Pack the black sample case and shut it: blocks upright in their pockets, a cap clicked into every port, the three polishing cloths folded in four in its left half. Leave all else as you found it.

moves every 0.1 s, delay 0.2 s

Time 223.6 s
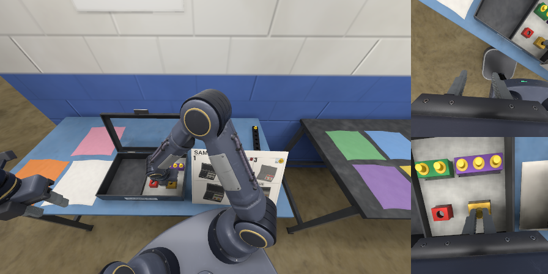C549 R456669323500598519600500498012e502548308 L393607276500600500591500542050e429535207 E476549

R501503500
R501502499
R502502499
R502503499
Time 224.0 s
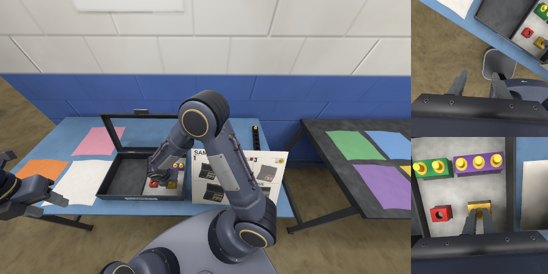C549 R456670323500598519600500499012e501548308 L393607276500600500591500542050e429535207 E476549

R501503500
R501503500
R501503500
R501503499
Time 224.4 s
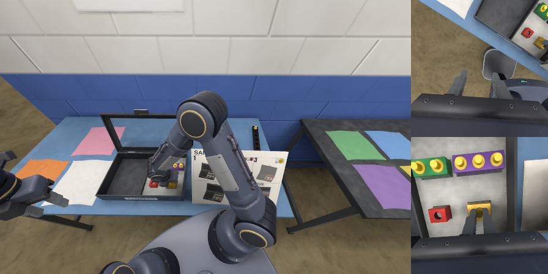C549 R456672323500598519600500499012e500549308 L393607276500600500591500542050e429535207 E476549

R501502500
R501503500
R501505500
R501506500
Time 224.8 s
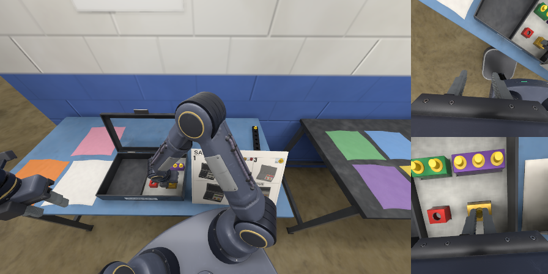C549 R456672323500598519600500498012e499550308 L393607276500600500591500542050e429535208 E476549

R502507500
R502508500
R502509500500500500500
R502511500
